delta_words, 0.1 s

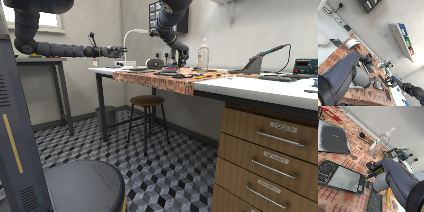R 107 40 884, 12 98 13, 76 -17 62, 22, tips 14 28 124, 24 66 126, 6 66 125, -10 40 66, -22 39 60. L -229 -49 1072, 85 0 -53, -53 0 -85, 35, tips 15 -22 124, 24 -72 125, 6 -72 125, -10 -40 66, -22 -39 59. Base. Camera 856, 0 29 96, 100 0 0

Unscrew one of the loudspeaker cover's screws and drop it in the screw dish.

R left 1 down 8 away 1 cw 21 open 1t500501500i500500500m500500500r500500500l500500500 L right 1 down 1 away 1 tipaway 0 close 1t500500500i500500500m500500500r500500500l500500499 B500500500
